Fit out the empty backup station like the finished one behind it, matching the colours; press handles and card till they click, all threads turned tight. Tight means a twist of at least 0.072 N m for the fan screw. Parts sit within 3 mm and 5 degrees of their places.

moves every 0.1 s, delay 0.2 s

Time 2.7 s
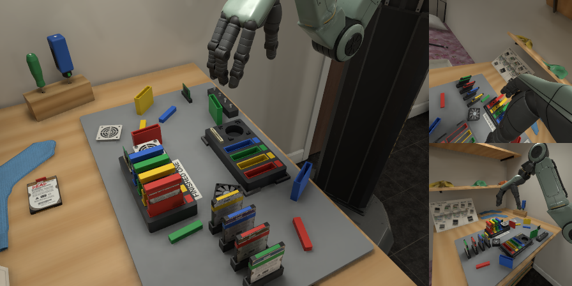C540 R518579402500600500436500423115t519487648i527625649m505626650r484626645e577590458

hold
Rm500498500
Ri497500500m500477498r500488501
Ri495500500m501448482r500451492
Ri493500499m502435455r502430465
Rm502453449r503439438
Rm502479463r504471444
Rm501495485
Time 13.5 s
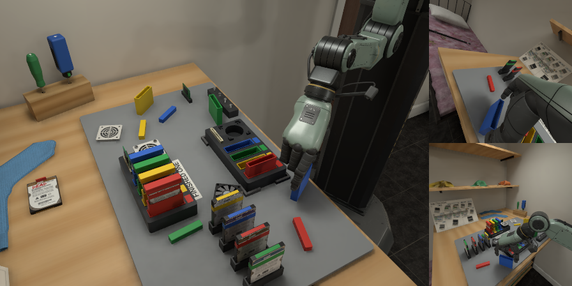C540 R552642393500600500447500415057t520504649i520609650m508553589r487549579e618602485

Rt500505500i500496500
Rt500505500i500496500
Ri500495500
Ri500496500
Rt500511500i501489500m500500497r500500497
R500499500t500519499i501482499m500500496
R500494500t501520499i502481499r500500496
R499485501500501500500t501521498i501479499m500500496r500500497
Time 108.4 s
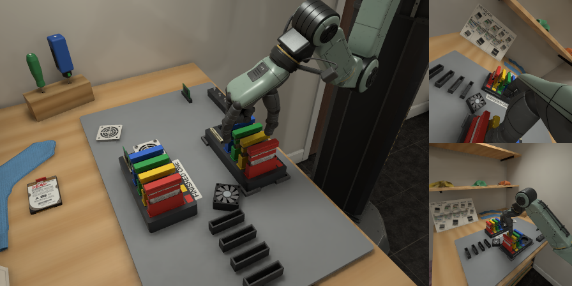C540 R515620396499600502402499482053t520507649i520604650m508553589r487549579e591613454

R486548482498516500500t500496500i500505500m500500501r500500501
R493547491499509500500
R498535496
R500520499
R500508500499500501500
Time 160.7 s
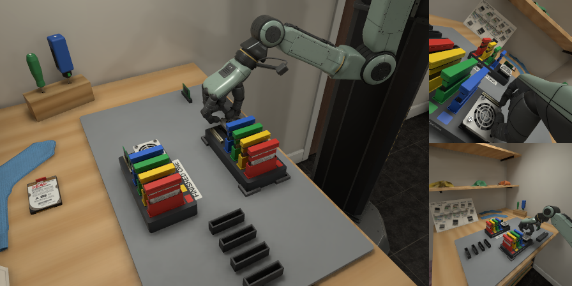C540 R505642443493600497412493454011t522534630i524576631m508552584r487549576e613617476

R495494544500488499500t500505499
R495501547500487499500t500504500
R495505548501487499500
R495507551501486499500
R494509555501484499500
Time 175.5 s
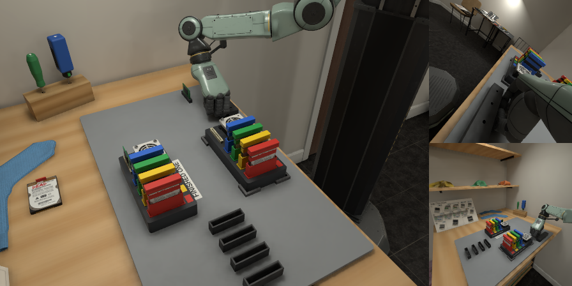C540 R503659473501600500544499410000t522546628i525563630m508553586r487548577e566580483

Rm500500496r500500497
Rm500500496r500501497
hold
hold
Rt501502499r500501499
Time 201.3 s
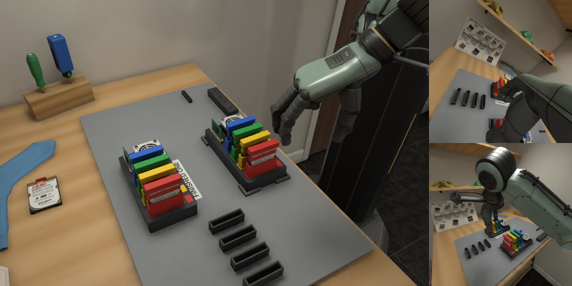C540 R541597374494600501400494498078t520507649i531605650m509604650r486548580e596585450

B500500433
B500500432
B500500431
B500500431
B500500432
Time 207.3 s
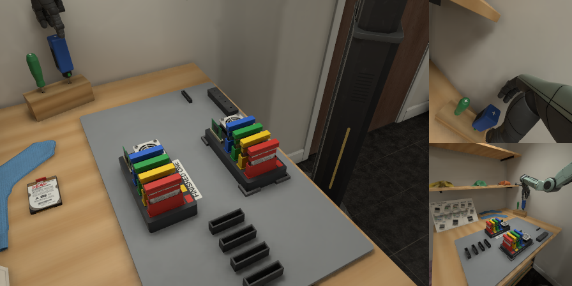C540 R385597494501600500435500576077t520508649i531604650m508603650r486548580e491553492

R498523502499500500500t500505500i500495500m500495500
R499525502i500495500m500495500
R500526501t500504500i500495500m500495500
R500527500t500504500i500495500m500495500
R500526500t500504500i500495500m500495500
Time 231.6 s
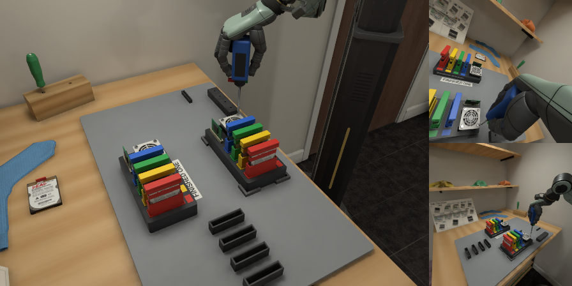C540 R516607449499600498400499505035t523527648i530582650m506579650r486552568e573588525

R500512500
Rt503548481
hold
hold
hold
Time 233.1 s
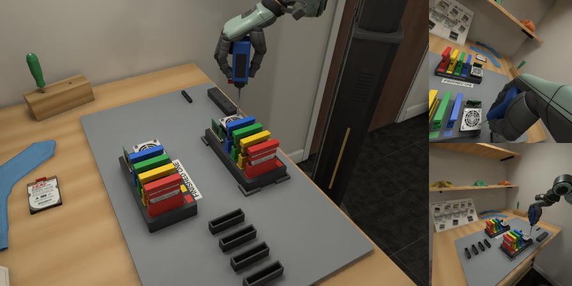C540 R516607449498600497400498504035t520527648i530581650m506580650r486552568e574588526

hold
hold
hold
hold
hold
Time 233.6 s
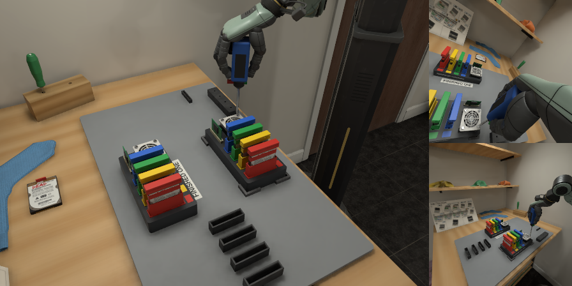C540 R516608449498600497400498504035t520527648i530581650m506580650r486552568e574588526

hold
hold
hold
hold
hold
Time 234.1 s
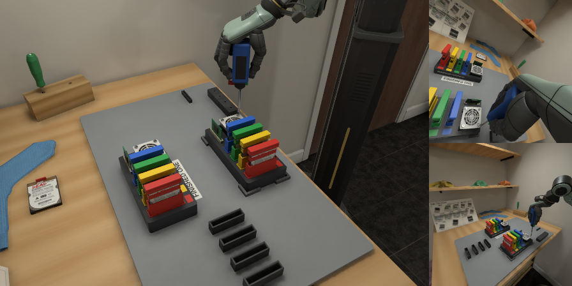C540 R516609449499600498400499504035t520527648i530581650m506580650r486552568e574588526

hold
hold
hold
hold
hold
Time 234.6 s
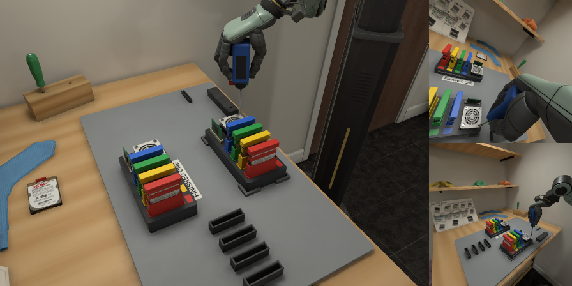C540 R517609449500600498400500504035t520526648i530581650m506580650r486552568e574588526

hold
hold
hold
hold
R499505500
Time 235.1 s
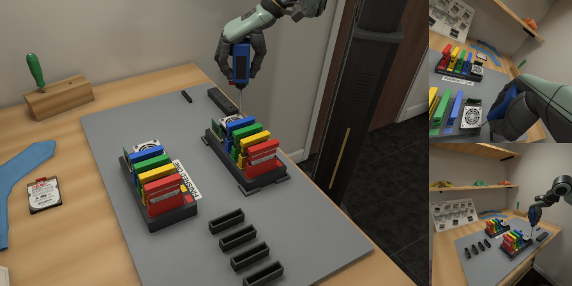C540 R517609449500600498400500504035t520527648i530581650m506580650r486552568e574588526

hold
hold
hold
hold
hold
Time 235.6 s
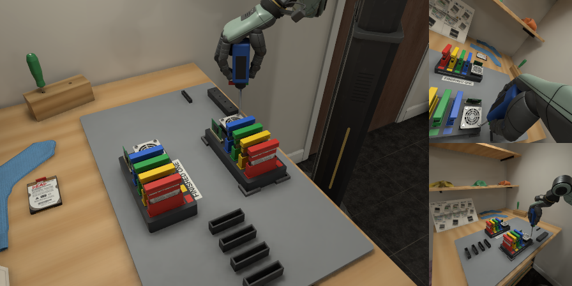C540 R516609449500600498400500504035t520527648i530581650m506580650r486552568e574588526

hold
hold
hold
hold
hold
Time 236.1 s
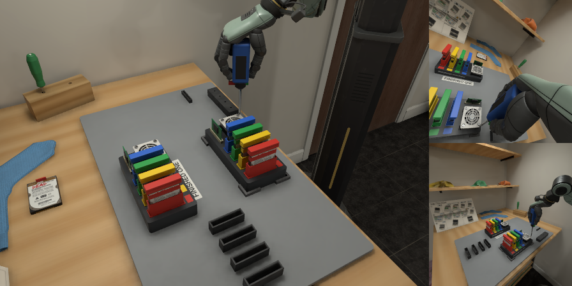C540 R516609449500600498400500504035t520527648i530581650m506580650r486552568e574588526

hold
hold
R499500500
R499496500
R499495499
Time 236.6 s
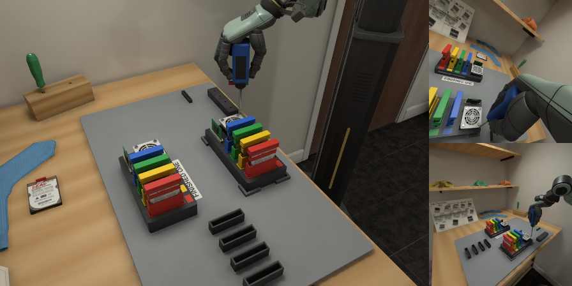C540 R516608449500600498400500504035t520527648i530581650m506581650r486552568e574588526

hold
R501498500
hold
R500498500
R500494500
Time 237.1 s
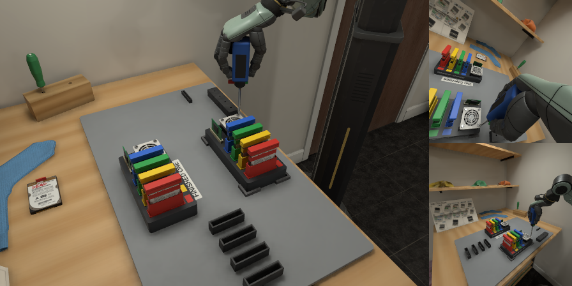C540 R516607449499600498400499504035t520527648i530581650m506581650r486552568e574588526

R500490500
R500492500
hold
hold
R500502500
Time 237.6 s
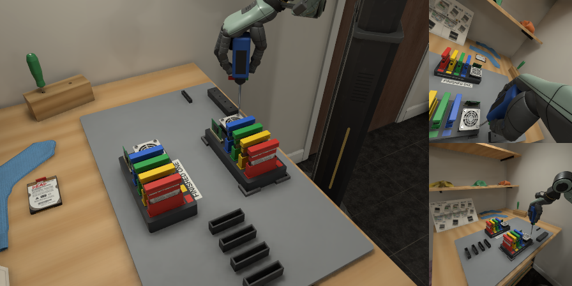C540 R516605449499600498400499504035t520527648i530581650m506581650r486552568e573588524

R500504499499500501500
R501506498
R501507499
R500508500
R500508500
R500506501
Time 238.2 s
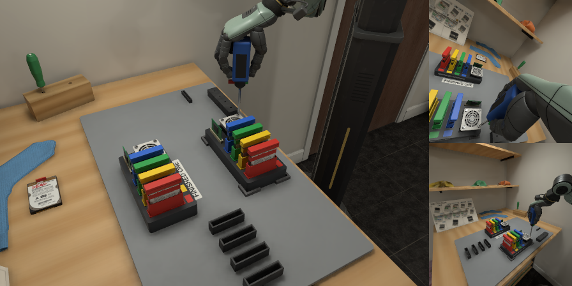C540 R516608448498600497400498504035t520527648i530581650m506581650r486552568e574588526

hold
hold
hold
hold
Rt509547482m500474489
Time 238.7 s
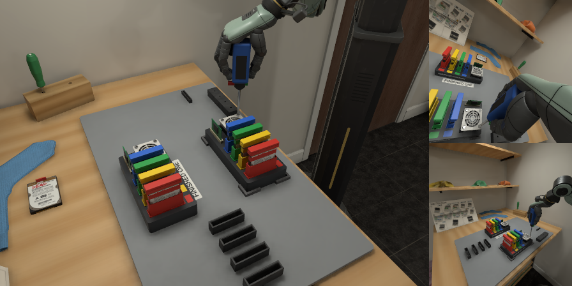C540 R516608448498600497400498504035t519527648i530581650m507581650r486552568e574588527

hold
R500506502t514547482i497479493m499472488
hold
hold
Rt516547482
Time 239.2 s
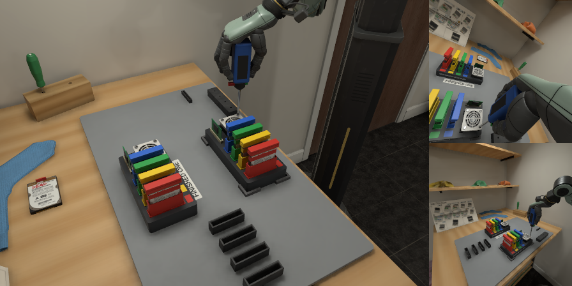C540 R516608448497600496400497502035t514527648i531579650m508583650r486552568e574588527

hold
hold
Rt517547481
hold
hold
Rt518548481
hold
hold
Rt519548480i496478492
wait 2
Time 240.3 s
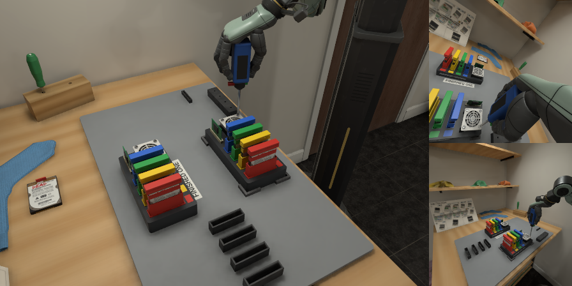C540 R516608448497600496400497502035t515527648i531580650m508583650r486552568e574588528

hold
Rt520548480
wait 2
R500503501501497500500
R500501500501491500500t521549479m499472487
R500498500500489499500
R500496500500489499500
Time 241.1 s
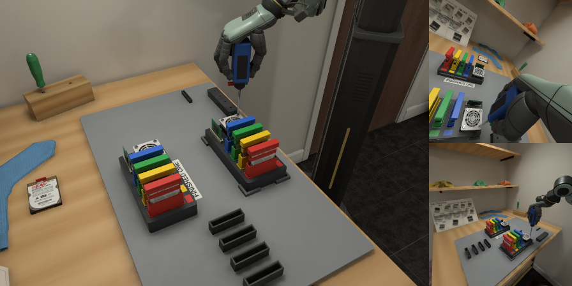C540 R516608448497600497400497498035t517527648i530580650m507582650r486552568e575588529

R500495499500491500500t515548480m499474488
R501495498499493501500
R501494499499494501500t510549480i498476492m500477489
R500494499499494500500
hold
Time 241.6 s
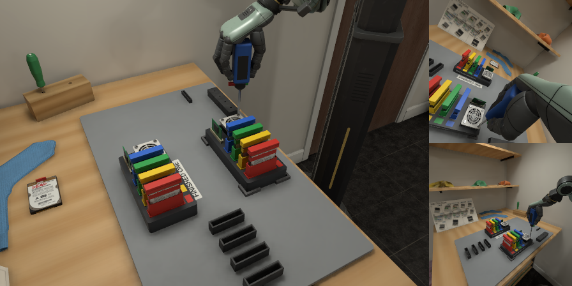C540 R516608448499600497403498476035t526526649i529581650m506579650r486552568e579586533

R500494499499500500500t505548480i498475491
hold
Rt503548480
hold
R501494500499498500500t502548480
R501494500499496500500t497548481i498476492m499479490
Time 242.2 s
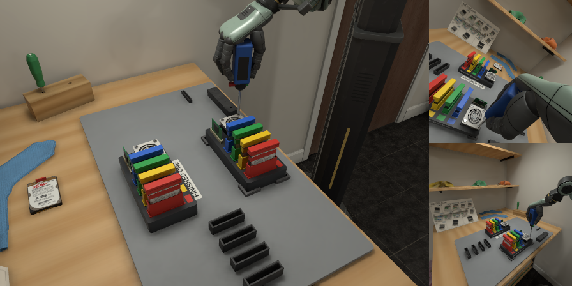C540 R516608448499600497405498470034t529527649i530582650m508578649r486552568e580586533

R501498501500497500500
hold
hold
hold
hold
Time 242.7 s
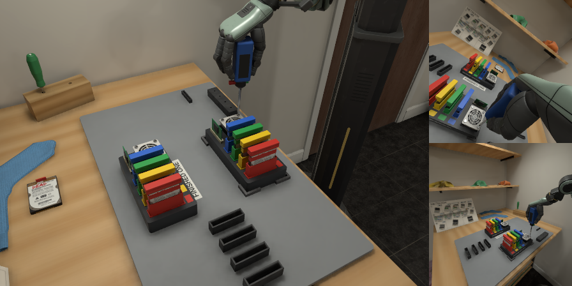C540 R516607448498600496406497466035t527527649i531582650m508579650r486552568e581586534

R501501501
hold
hold
Rt501547481
hold
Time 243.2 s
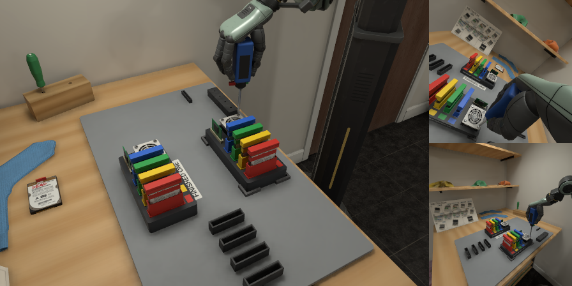C540 R516607448499600497406497466035t526527649i531582650m508579650r486552568e581586534

R500498500
R498494501
R492491503500502499500
R476490509500506499500t502547481
R461490514500510500500
R451492517500513500500
R445494519500515501500
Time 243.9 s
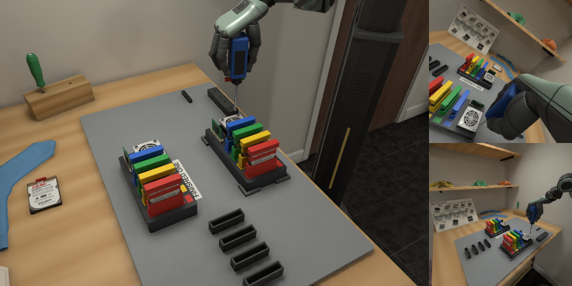C540 R511604450499600496405498470035t527527649i531582650m508579650r486552568e581587530

R442495520500516501500
R441496521501516501500
R440496521501516501500t503547480i496475491m499477489
R440497521501516501500
R440498521500516501500
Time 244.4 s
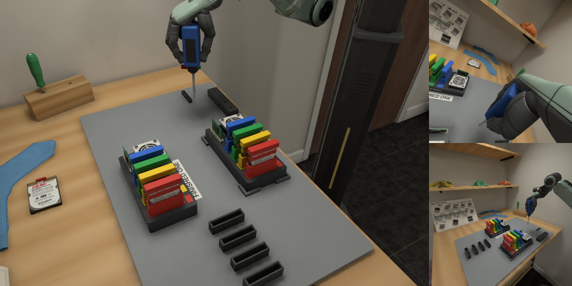C540 R482602460499600496400499497035t527527649i531582650m508579650r486552568e572590512

R440498521500516501500
R440499521501516501500
R440499521501516501500
R440499521501516502500
R441500521500516502500
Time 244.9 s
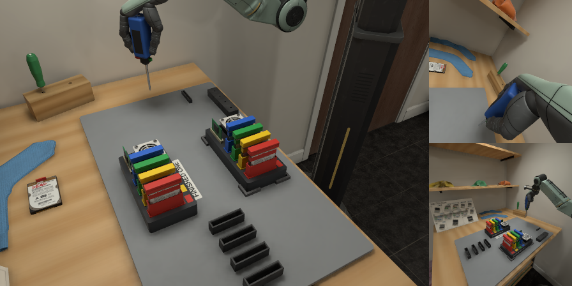C540 R449601472499600497404499527034t530527648i530582650m509578649r486552568e548588500

R441501521500516501500
R440501521501516501500
R443501519501515502500
R449502517500513502500
R454502515500512502500
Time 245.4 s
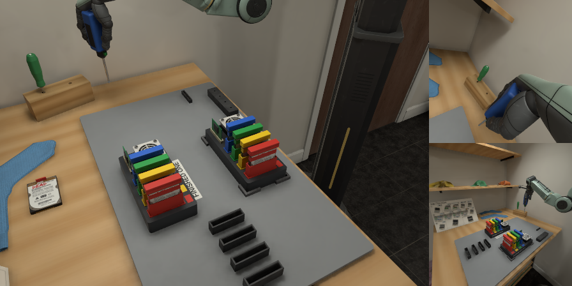C540 R417603484498600498416499554034t530527648i530582650m509578649r486552568e522578495

R459502515501511501500
R462503513500510501500
R467504511500509502500
R474506508500507502500
R484506504500504501500
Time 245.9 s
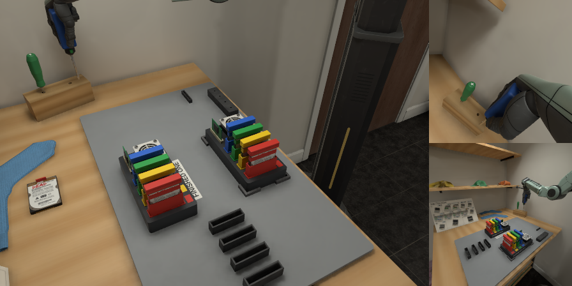C540 R392605493498600499430499571034t530527648i530582650m509578649r486552568e500563494

hold
R500499499
hold
hold
hold
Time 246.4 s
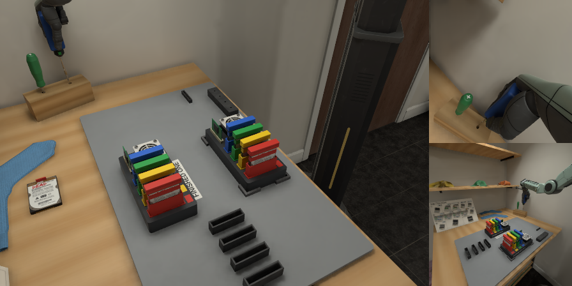C540 R384608496497600499435499576034t530527648i530582650m509578649r486552568e493556493

hold
R499498499
R499497499
Rt499547481i498475492
hold
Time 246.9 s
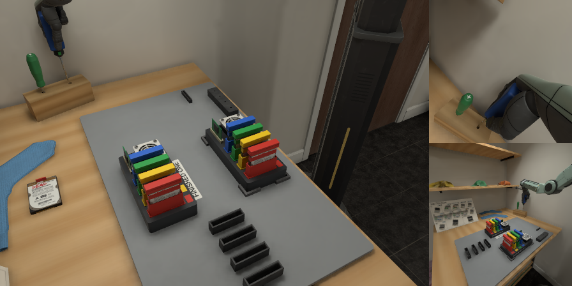C540 R384607495497600499435498576034t530527648i530582650m509578649r486552568e493556493

hold
R503502502500501501500
R506506503
R505510502501500501500
R502512501
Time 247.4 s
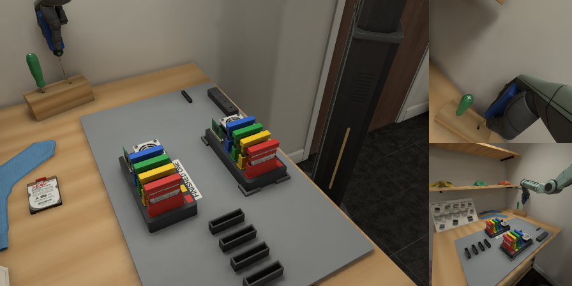C540 R384608495496600499435498576034t530527648i530582650m509578649r486552568e494557493

R500519500500500500500
R499525500
R502532501
R500529501t496547481m498479490
R500517500
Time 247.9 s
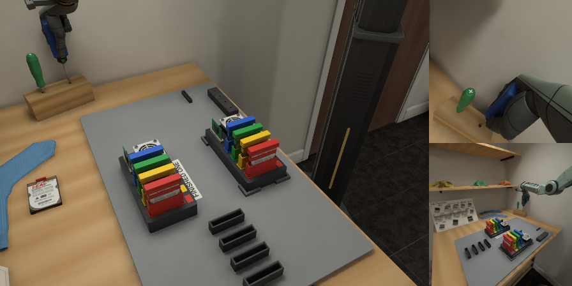C540 R385616496495600500435497576034t530527648i530582650m509578649r486552568e495558493

R501508500
R501502501
hold
hold
R500501500t499525494i499487497m499488496
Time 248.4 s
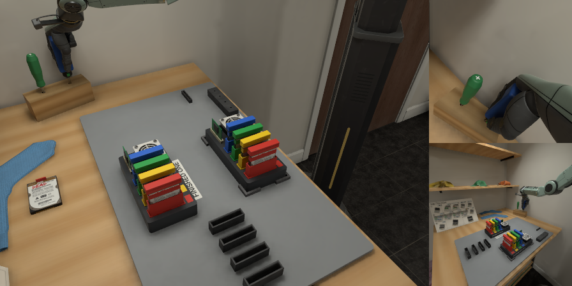C540 R385626496495600500435497576034t527527649i530582650m509579650r486552568e494557493

Rt501500500i500500501m500499500
Rt500499500i500501500m500501500
hold
R500501500t500501499i500501499m500501499
Rt500500499
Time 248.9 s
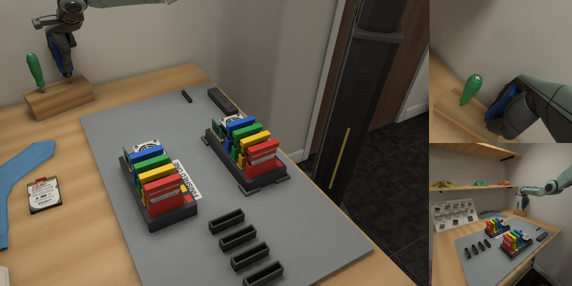C540 R385626496495600500435497576039t528524649i531584651m509580650r486552568e494557493

Rt499497500i500505500m500505500r500500501
Rt495495500i500508500m500509500r500498505
Rt493494500i500510500m500511500r500497508
Rt494493500i500510500m500511500r500497508
Rt496494500i500509500m500510500r500499506
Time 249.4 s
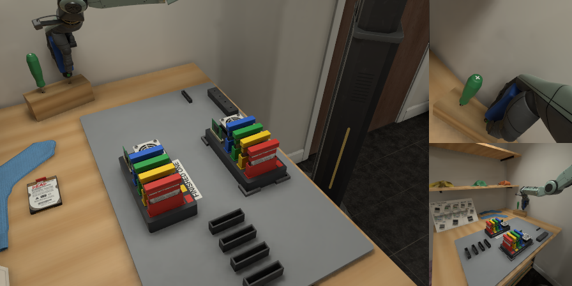C540 R385626496495600500435497576049t525520648i531590650m509587650r486550571e494557493

R500499500i500505500r500500504
R500493501i500501500m499506500
R500485501m499505500
R499473502m499505500r500500501
R499464502
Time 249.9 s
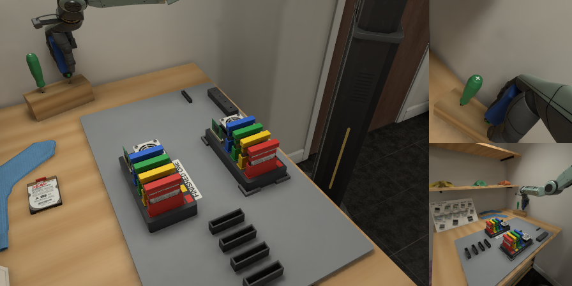C540 R385624495495600500435497576065t520514648i531599650m508597650r486549579e494558493

R499458502
R500456502
R505457502m500504500
R513460503
R526469502
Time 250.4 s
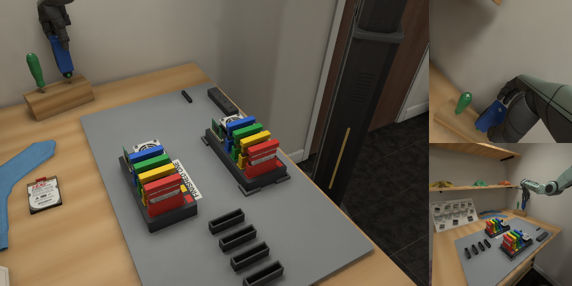C540 R386605495495600500435497576066t520513648i531599650m508599650r486549580e495558493

R537479501m500499500
R534490501m500497500
R524499501
R513503500
hold
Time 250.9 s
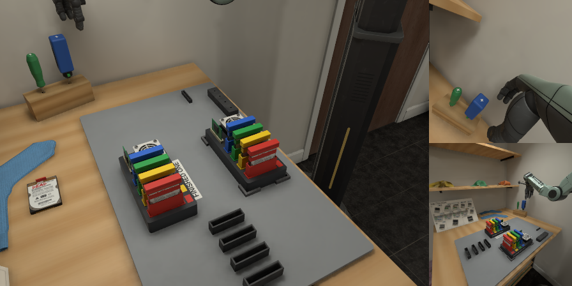C540 R402593497494600500435497576067t520513648i531599650m508600650r486549580e506568494

hold
hold
hold
hold
R500500501
